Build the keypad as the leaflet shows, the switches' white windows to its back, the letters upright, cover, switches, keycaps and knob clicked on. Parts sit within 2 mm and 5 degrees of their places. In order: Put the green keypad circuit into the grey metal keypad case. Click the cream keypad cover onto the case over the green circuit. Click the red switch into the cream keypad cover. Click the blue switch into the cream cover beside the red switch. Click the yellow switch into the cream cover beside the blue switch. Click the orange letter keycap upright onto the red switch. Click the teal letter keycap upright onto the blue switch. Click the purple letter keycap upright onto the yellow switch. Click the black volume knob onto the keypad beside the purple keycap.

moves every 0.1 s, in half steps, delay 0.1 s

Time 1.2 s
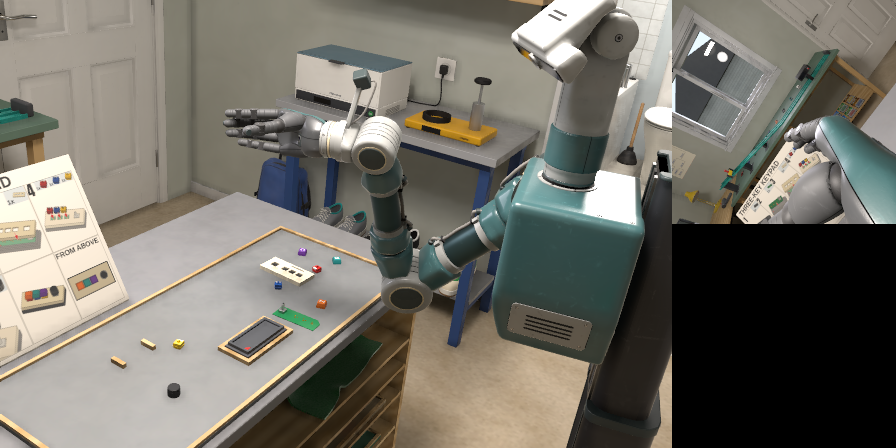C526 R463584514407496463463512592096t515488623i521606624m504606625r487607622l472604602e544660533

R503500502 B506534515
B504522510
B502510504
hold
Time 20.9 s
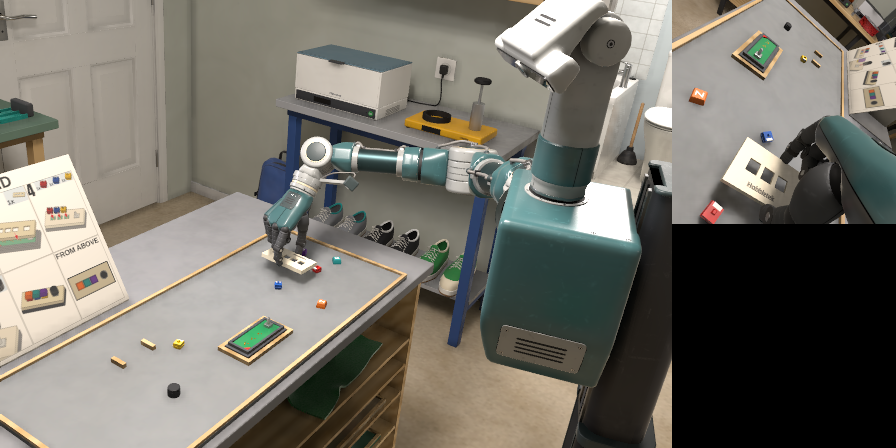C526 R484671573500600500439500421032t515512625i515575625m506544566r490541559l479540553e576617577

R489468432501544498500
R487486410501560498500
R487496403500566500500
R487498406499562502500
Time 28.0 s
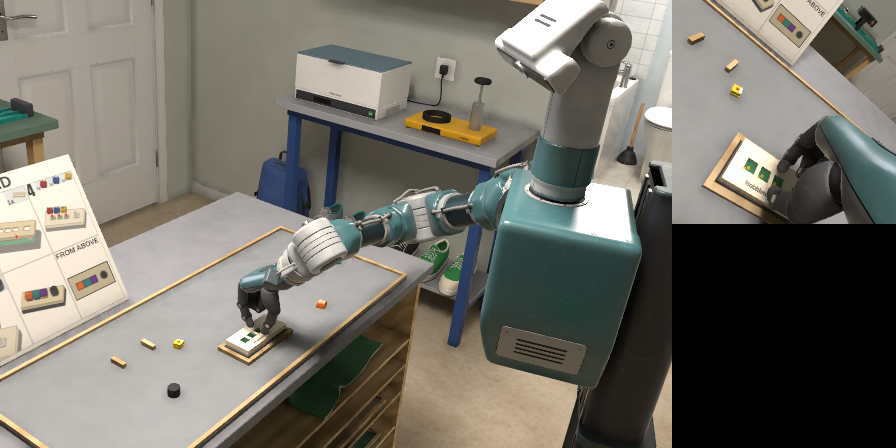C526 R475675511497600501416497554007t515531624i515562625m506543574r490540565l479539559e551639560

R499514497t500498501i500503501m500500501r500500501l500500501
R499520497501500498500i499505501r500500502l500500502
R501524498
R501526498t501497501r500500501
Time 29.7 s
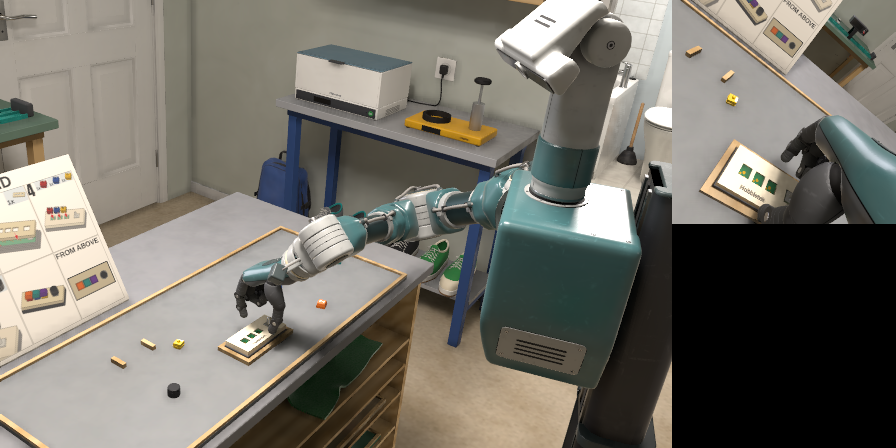C526 R475671511490599502416490553032t516514624i515577626m506544574r490540566l478540559e552637561

R528484561513464519500
R539494588515450506500e633412571
R543500606514438490500e638382561
R542502607511438481500
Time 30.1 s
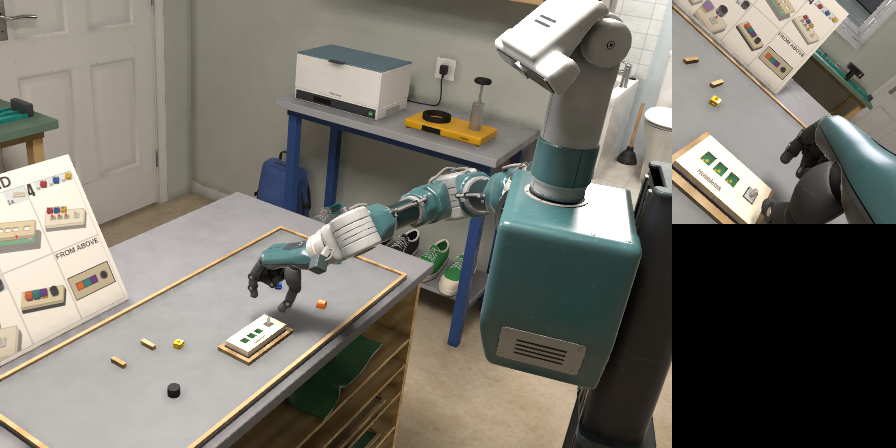C526 R480667524477597507408476530027t515518624i515576626m506544574r490540566l478540559e572627573

R534500594502446480500
R529500581498454482500
R525498576497456483500
R526500574497456486500
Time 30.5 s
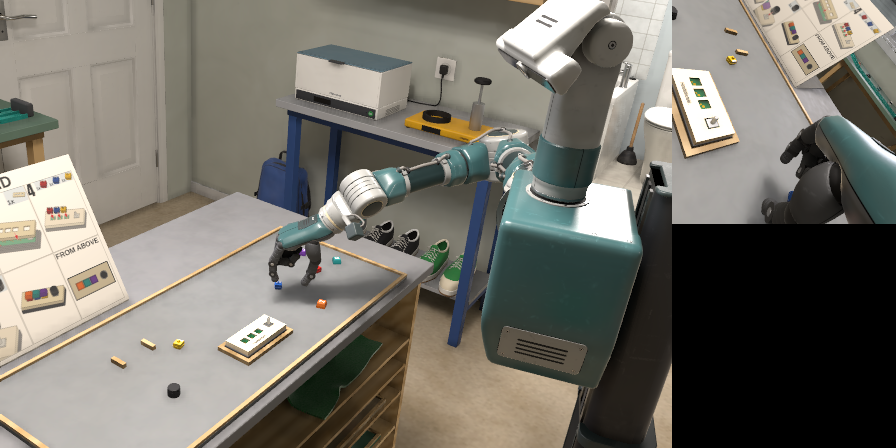C526 R489668546491599504401491485027t515518624i515576626m506544574r490540566l478540559e593606579

R526500574497456491500
R528500575496456492500
R532498581497452493500
R534498584499448497500
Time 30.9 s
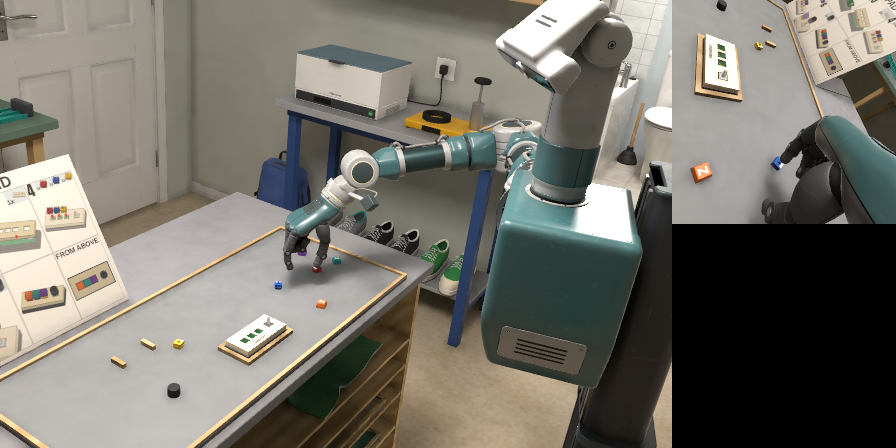C526 R494668561497600501409498459027t515518624i515576626m506544574r490540566l478540559e596604578

R530498569499454502500
R522500549499466502500
R513506526500480500500
R506510509
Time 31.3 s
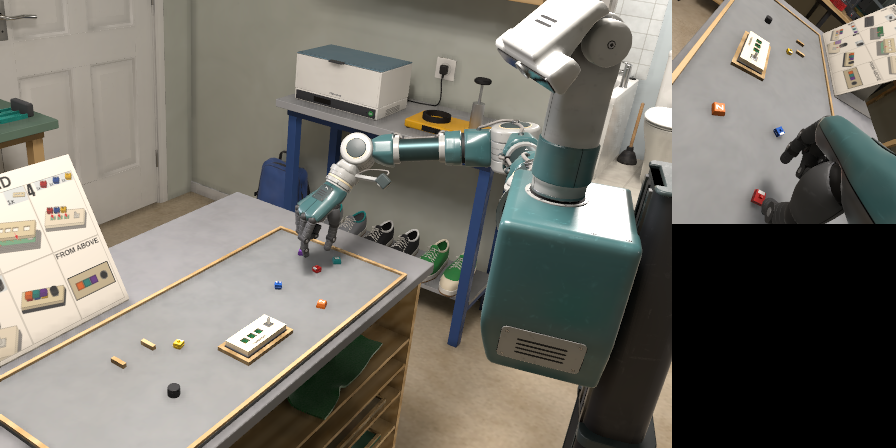C526 R500669578498600499428498431026t515518624i515576626m506544574r490540566l478540559e594606579

R503510499
hold
hold
hold
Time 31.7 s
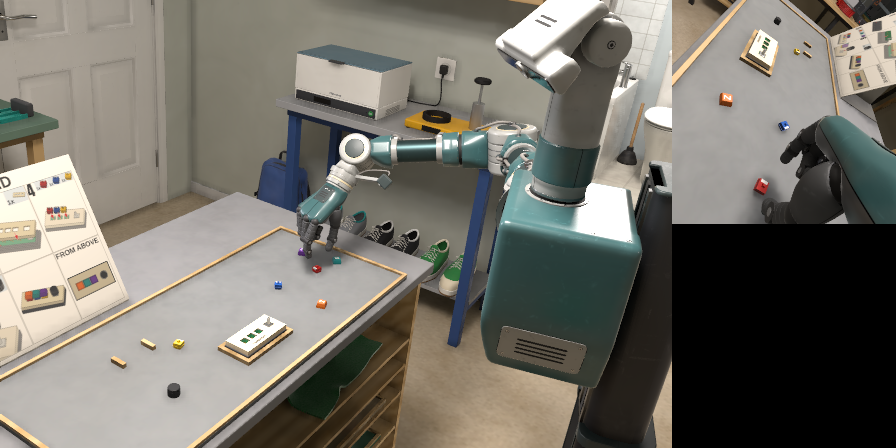C526 R500671578498600499429498430026t515518624i515576626m506544574r490540566l478540559e594606579

hold
hold
R499496497
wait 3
R501506496t500502500i500495500
R501516496501500498500t500503500i500494500
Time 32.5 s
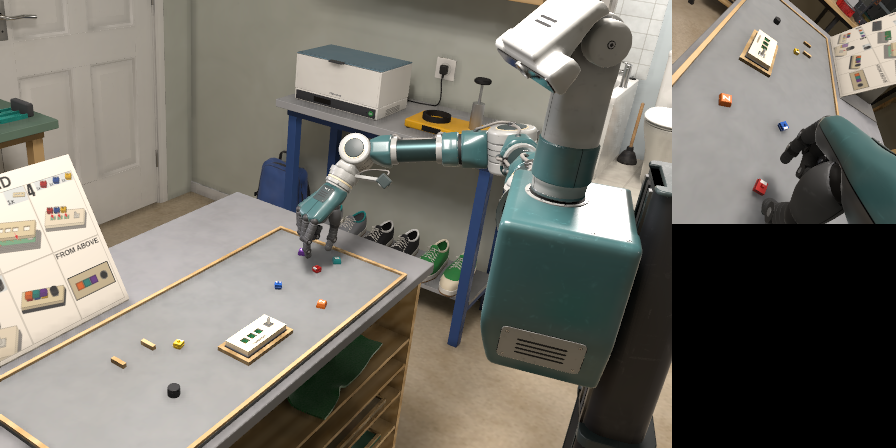C526 R500670578498600499429498430026t515518624i515576626m506544574r490540566l478540559e594606579

R499526497t500503500i500494500
R499530497t500504500i500494500
R501530498t500504500i500494500
R501524498t500504500i500494500
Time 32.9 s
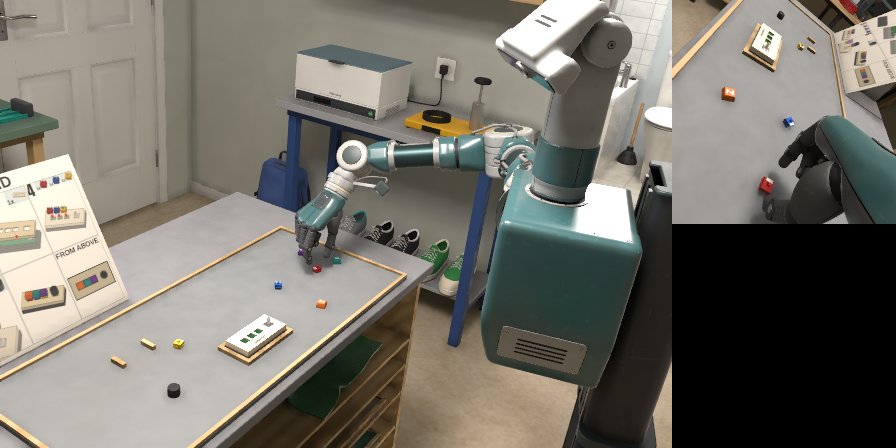C526 R500675578499600500429499430020t515521624i515569626m506544574r490540566l478540559e592608579

R502518497t499504500i500494500
R502512497t499504500i500494500
Rt500505500i501493500
Rt500505500i501493500
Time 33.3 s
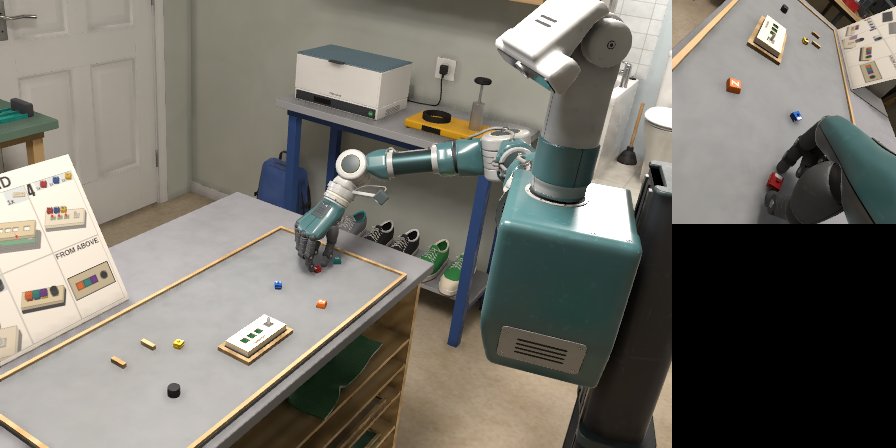C526 R500680578499600500429499430011t515526624i515561626m506544574r490540566l478540559e592609578

Rt500505500i501493500
Rt500505500i501493499
Rt501504499i501494498
Rt501507498i501492497m500500497r500500497l501500498
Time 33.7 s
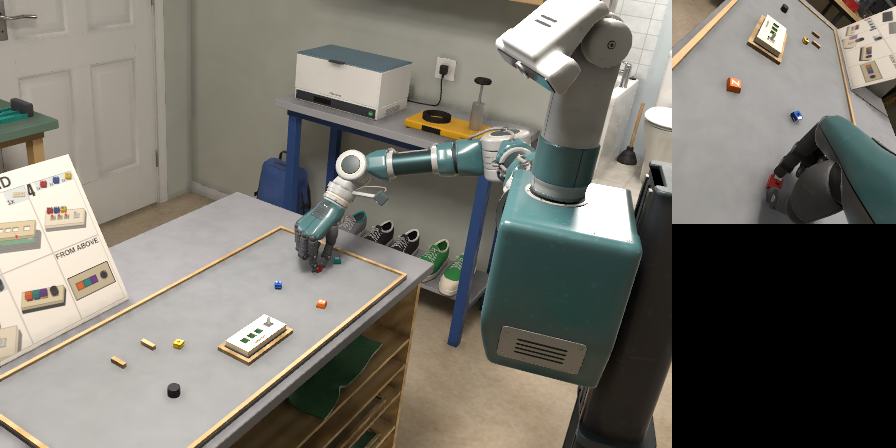C526 R500680578499600500429499430005t515530625i516556627m506544574r490540566l478540559e592609578

Ri501493497
Rt500510498i501491498m500500497r500500497l501500497
Rm500500497r500500497
Rm500500497r500500497l500500498
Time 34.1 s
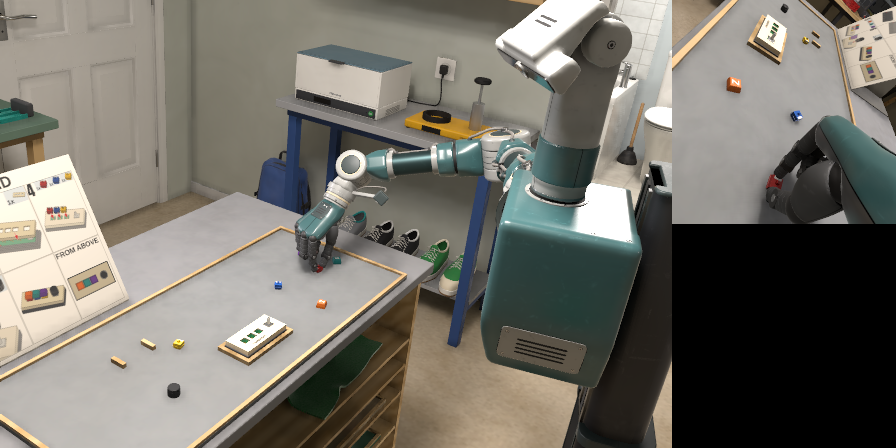C526 R500680578499600500429499430004t515530625i516555627m506544571r490540563l479540557e592609578

hold
R501494498t501509497m500500497r500501498l500500498
R501484498
R501468496
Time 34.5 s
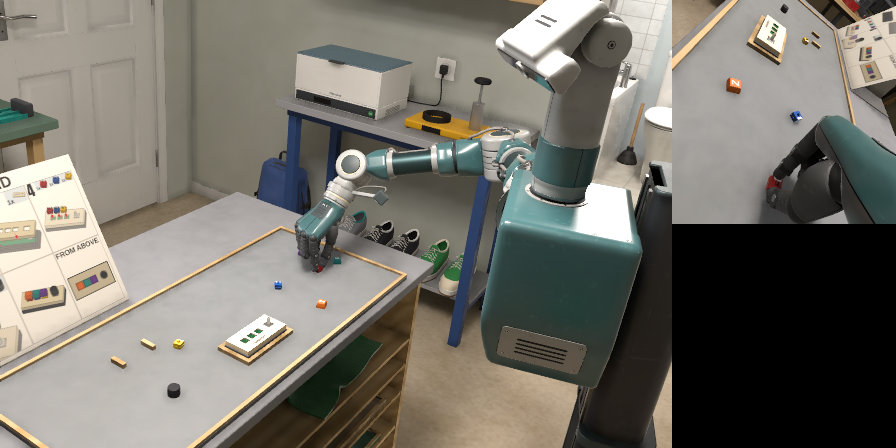C526 R500679578499600500429499430004t514529625i516553626m506544567r490540560l479540554e592609578

R498456492500502500500t502510498m500501499r499501499l500501499
R493456478500510500500
R486462461500518500500
R475478434501532498500
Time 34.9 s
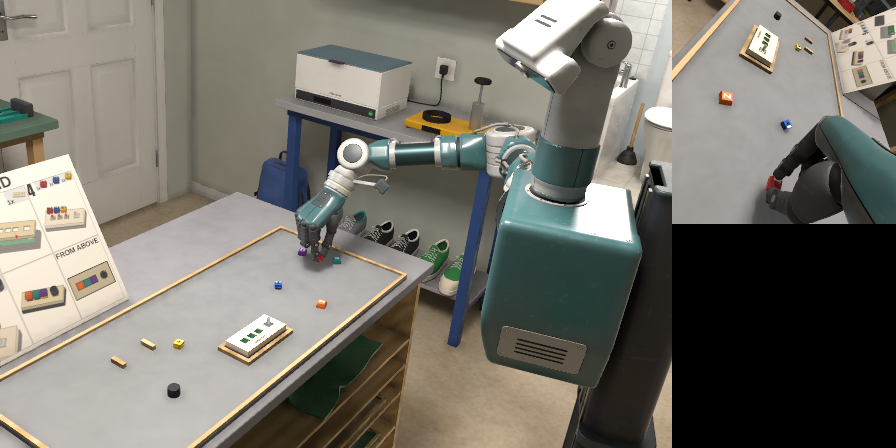C526 R499671575499600500425499434005t515529625i516553626m506545565r490541559l478541553e594606579

R466490413501544498500
R462498403500548500500e492496502
R463498406499548502500
R465498407499548502500
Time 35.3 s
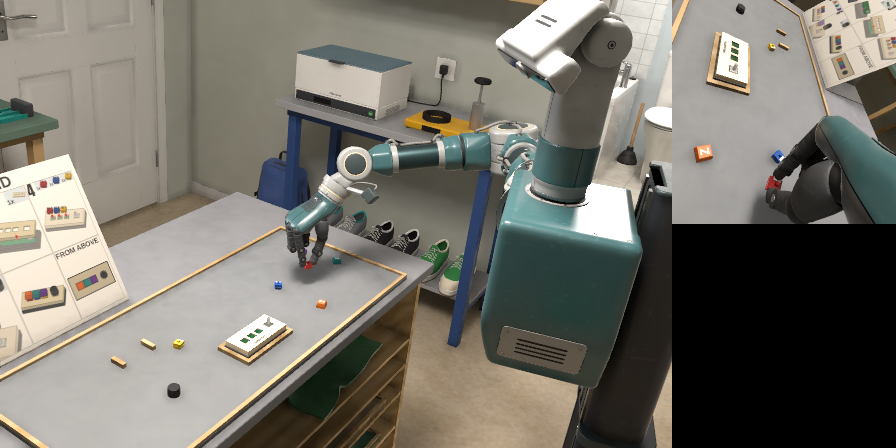C526 R493669560500600501410500456005t515529625i516553626m506545565r490541559l478541553e594606579

R465500407500548500500
R465500407500548500500
R460500399502552501500
R454500390502558501500
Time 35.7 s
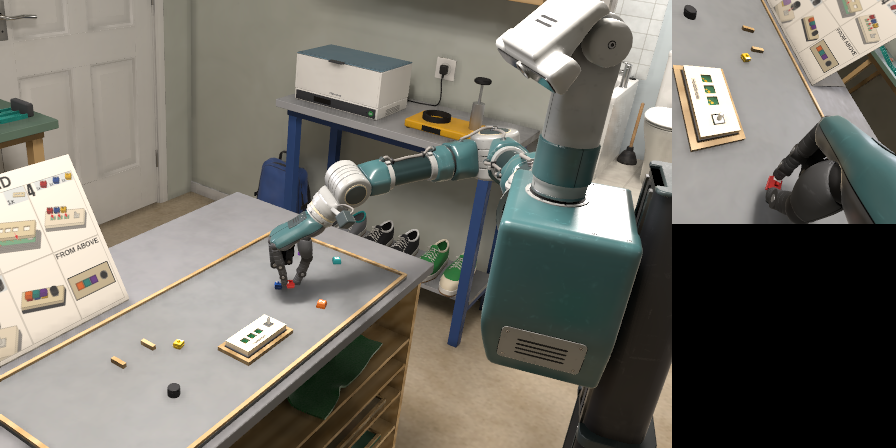C526 R484669538499600500400499493005t515529625i516553626m506545565r490541559l478541553e579613578

R451498385501562503500
R452498386502562501500
R461500398502554501500
R469502415502544501500
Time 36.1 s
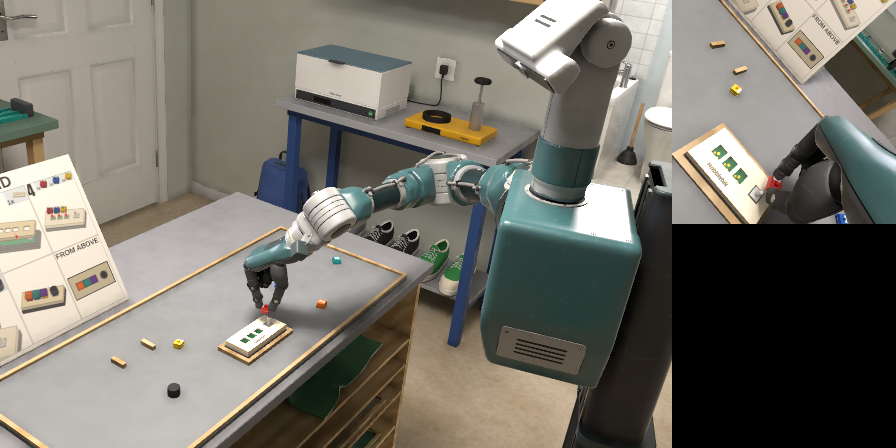C526 R474669514498600500407498536005t515529625i516553626m506545565r490541559l478541553e550627566

R478510444503530499500
R488518468501516498500
R497520486500508500500
R501518496
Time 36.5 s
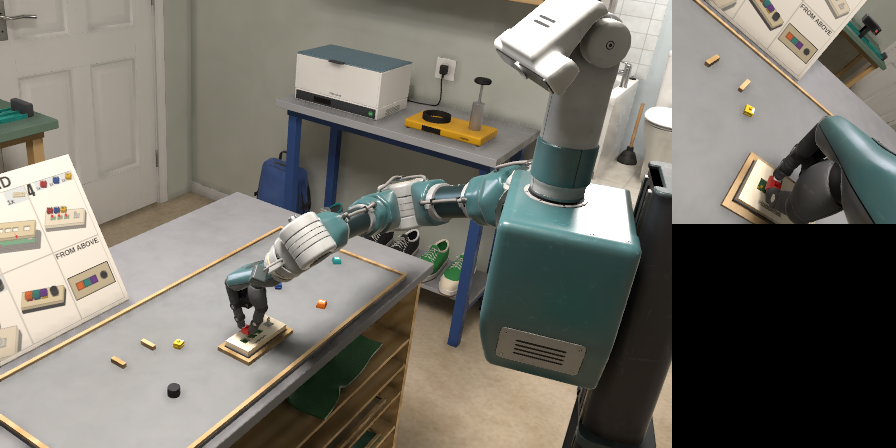C526 R469671504498600501415498553005t515529625i516553626m506545565r490541559l478541553e541633557

hold
R501504496
hold
hold
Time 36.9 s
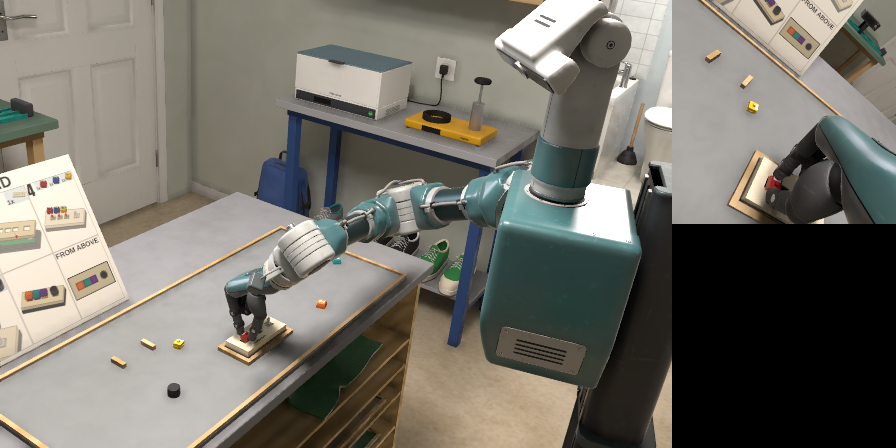C526 R469673504497600501416497554005t515529625i516553626m506545565r490541559l478541553e541634557

R501500503500506500500
R498500506500512500500
R498500503500510500500
R498502499
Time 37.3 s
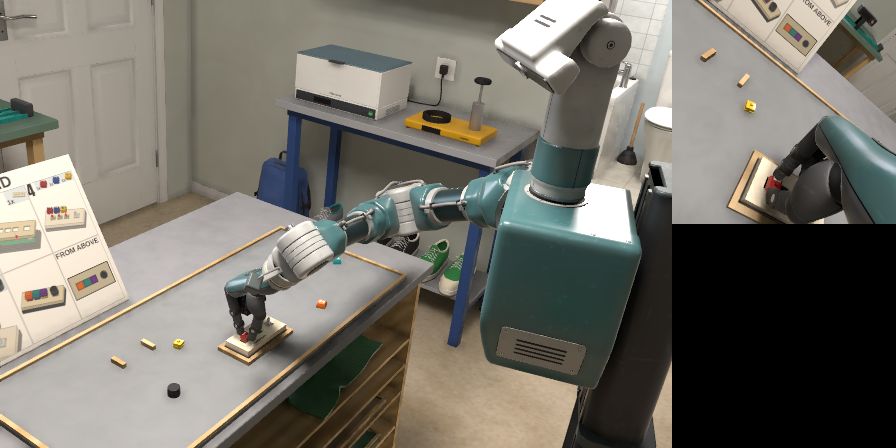C526 R469673504498600501418498557005t515529625i516553626m506545565r490541559l478541553e541634557

R501504498
R501504498500500500500
R501504498
Ri501494498r500501499
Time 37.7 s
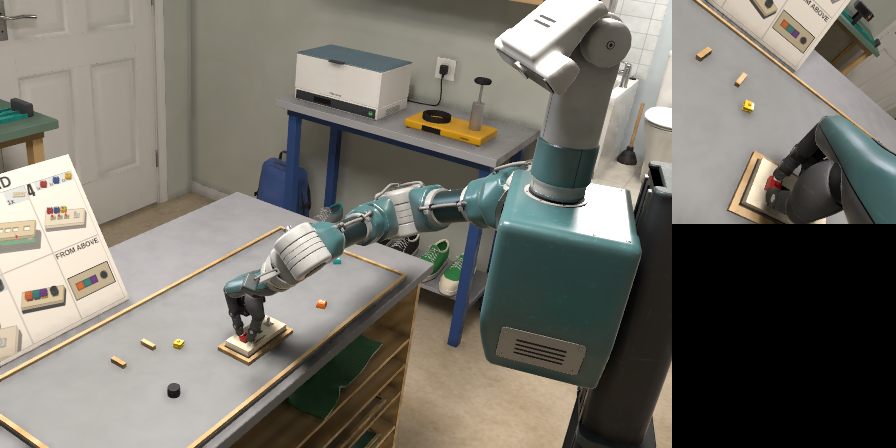C526 R469674504498600501419498559005t515529625i516553626m506545565r490541559l478541553e540635556

R501502498
R501500498
hold
hold
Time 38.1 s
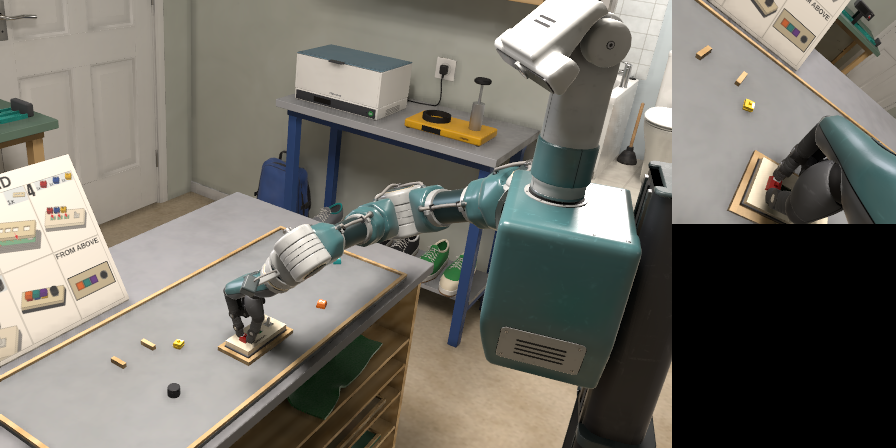C526 R469675505498600501419498559005t515529625i516553626m506545565r490542558l478541553e541635556

Rt501506499i501498500
R501500498t499500500i500501500
Rt500499500
R502498497t500499500i499502501
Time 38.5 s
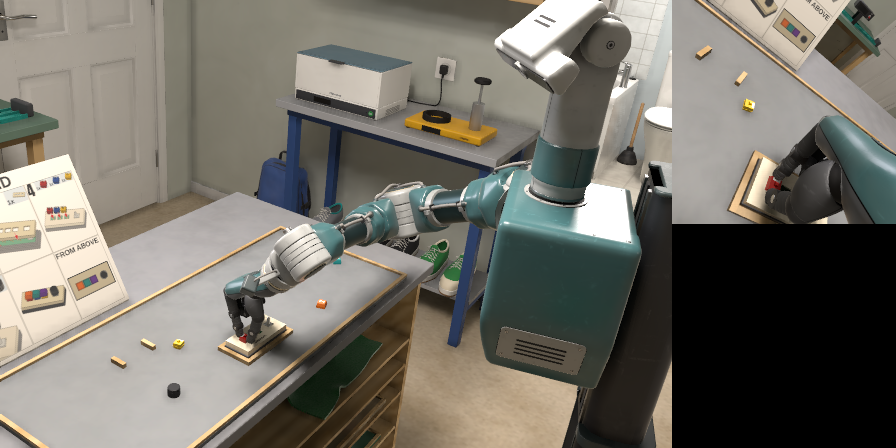C526 R469675505498600501419498559006t515527625i517553626m506545565r490542558l478541553e541635556

R502494497t500498500i499503501
R502490497t500498499i499504500
R505488493t500494499i498513500m500499503r500499502l500500502
R508490491t500493499i499514499m500499505r500498503
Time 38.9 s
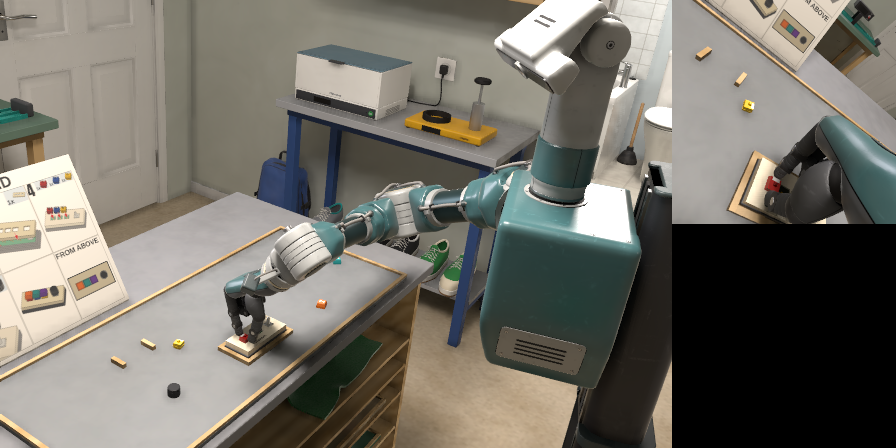C526 R469674504498600501419498559009t515526625i516555627m506545565r490542558l478541553e540635556

R507494493t500496500m500498504r500499503
R503496495t500501500m500499504l501498503
Rt500504500i500501500r500500502l501498503
Rt500504500m500500502r500500502l501499503
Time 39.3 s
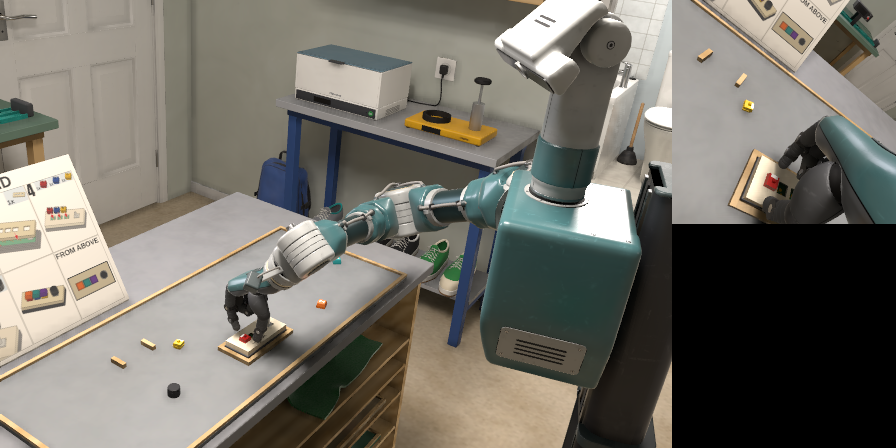C526 R470673504498600501419498559020t515520625i515569626m506543571r490541561l478540556e540635556

Rt500504500i500497500m500501503r500499504l500500503
R501500498503500499500t500505500i500494500
Rt500505500i500494500r500500502
R499502497t500505500i500494500
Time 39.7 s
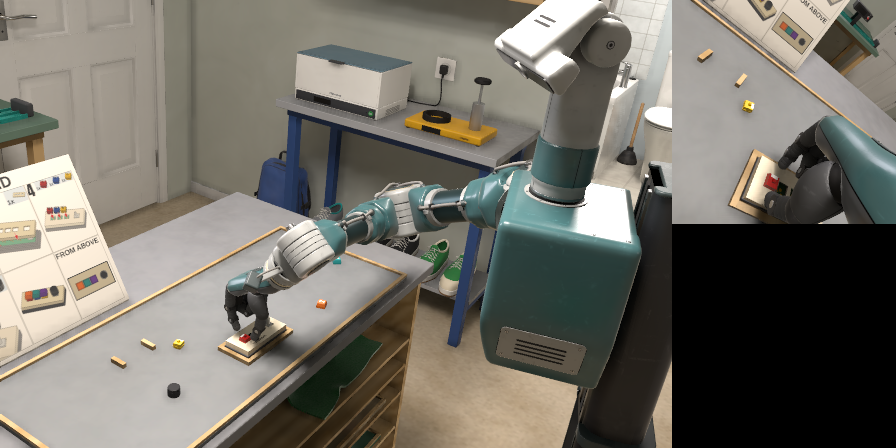C526 R470673504498600501419497559014t515526624i515567626m507543574r490540565l478539560e540635556

Rt500505500i501494500
R502502497t500504500i501494500
R502502497t500505500i501494500
R501504498t500505500i501494500
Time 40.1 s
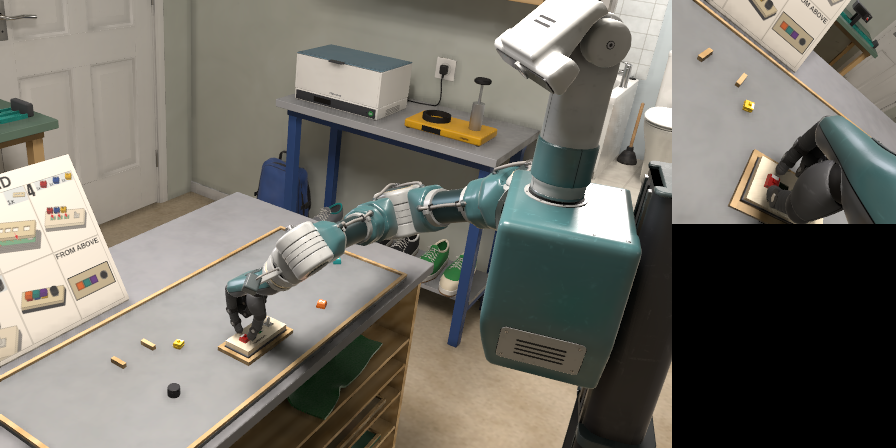C526 R470673504498600502419497559004t515532624i516558626m507544575r490540566l478539560e540635556

R501506498t500505500i501494500
R501508498t499505500i500495499
R502510497t500505500
R502516497t500506500i500498500
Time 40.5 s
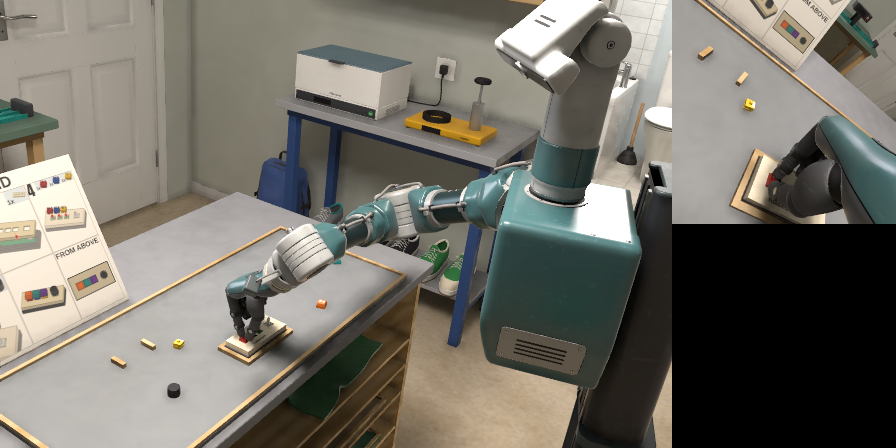C526 R470674504497600502419497559000t515537625i517552626m507544575r490540566l478539560e540635556

R504518498t501505499i501495499
R504518498t501509497i502491497m500500498r500500498l501500498
Rt501507497i502489496m500500497r500500497l501500497
Rm500500497r500500497
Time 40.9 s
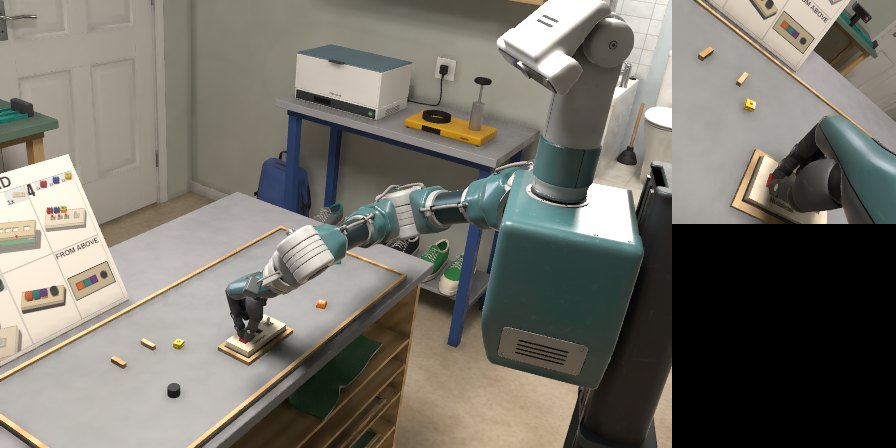C526 R470674504497600502419496559000t515538625i517552626m507544574r490540565l479539559e540635555

Rt501508497i501492497m500500497r500500497l500500498
Rt501507498i500495499r500501499
R507508497t501503500i500499500m500500501r500500501l500500501
R508498498t501500500i500502500e501492506
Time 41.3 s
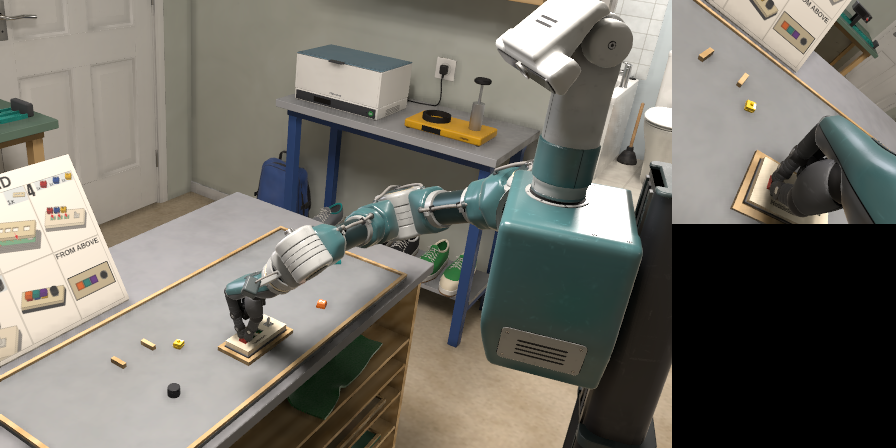C526 R469674503497600501419497559000t513537625i517550625m507544570r490541562l479539556e540635555

R506490499501500506500t501498500i500501500
R506482499501500516500t500497500i500501500
R509468504502502526500t500496500i499504501
R511460515504508532500t500494500i498513502m500500501r500500501
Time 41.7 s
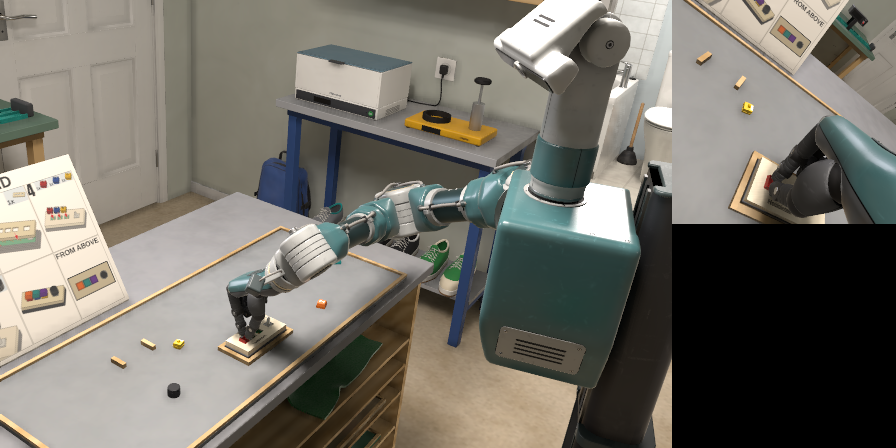C526 R470672504492600502419493559000t514536625i517549625m507544572r490540563l479539558e541635557

R514468539505518538500t501490500i498519502m500500502r500500502l500500501
R520482565503530541500t501487500i498520501e558502533
R526490596501542537500t501485499i500516498r500500502l500500501e568498535
R529492613498548530500t500490499i500510498e568494532
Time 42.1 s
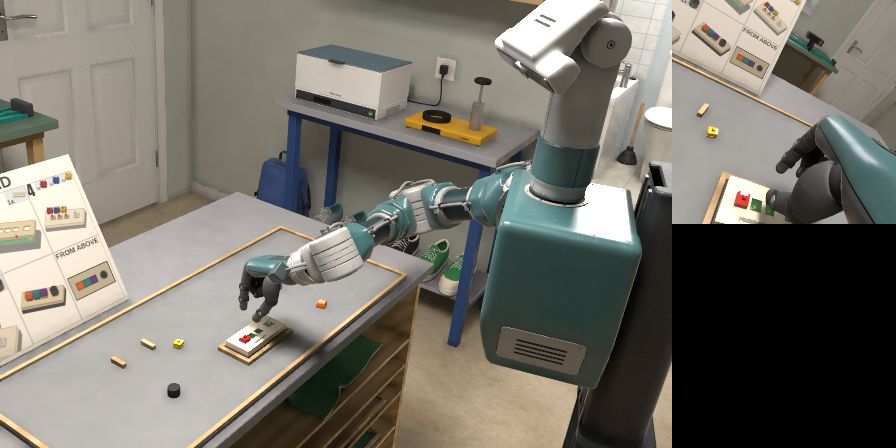C526 R473665515464593508436469571017t515523625i515568627m507544574r490540565l478539559e554634564

R528494621496552519500t500496500e558488528
R525498622493552507500t500501500l501500501e547486523
R521502617489550492500e533482518
R519504606485546483500e517480514
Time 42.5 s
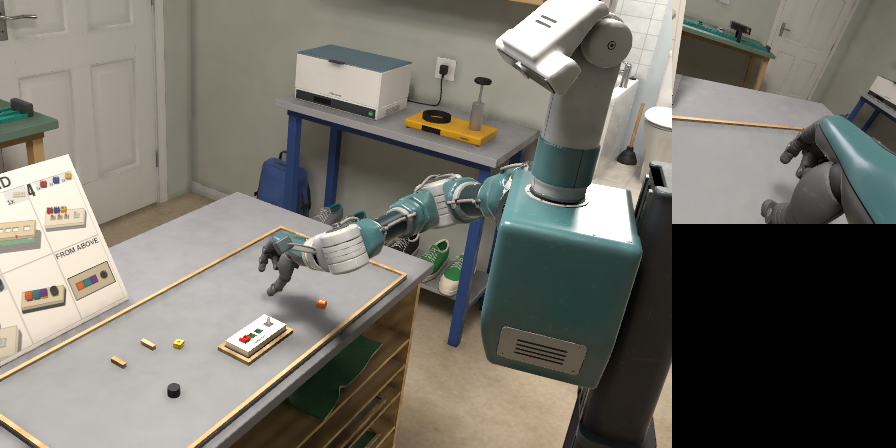C526 R477665539458589518467466588027t515517624i515575625m507544574r490540566l478539559e563632568

R513506580482536473500
R507508553478524465500
R499516526474512460500
R496520509476504461500
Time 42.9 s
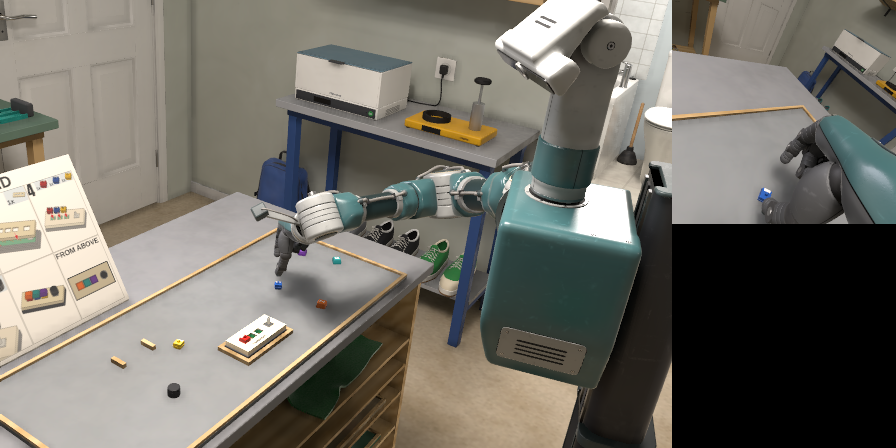C526 R481667558484598512488486598026t515518624i515575625m507544574r490540566l479539560e562629570

R497514501484500474500
hold
hold
hold
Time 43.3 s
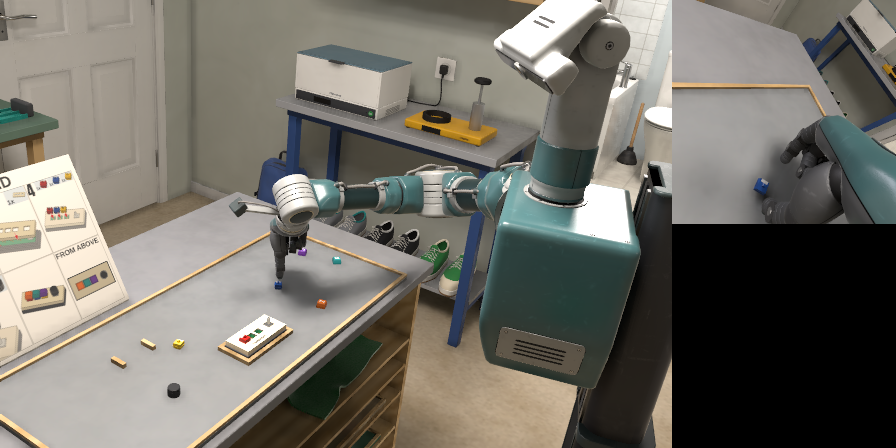C526 R481670558499600502487498599026t515518624i515575625m507544574r490540566l479539560e559629569

R499506497t500503500i500498500
R500516500t500505500i500495500
R500526500
R502530501t500504500i500495500
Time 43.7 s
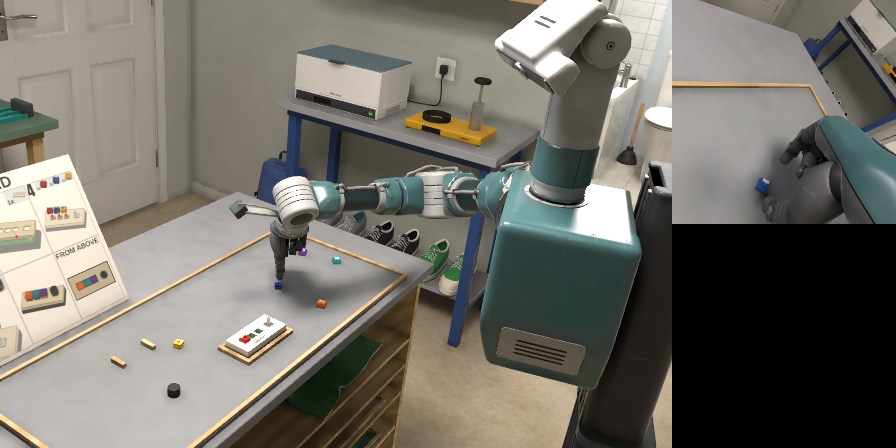C526 R480672559499600502487498599021t515522624i515572625m507544574r490540566l479539560e559630568

R501528498t500504500i500495500
R502524497i500495500
R501518498t500504500i500495500e501502498
R501512498t500504500i500495500e502498501
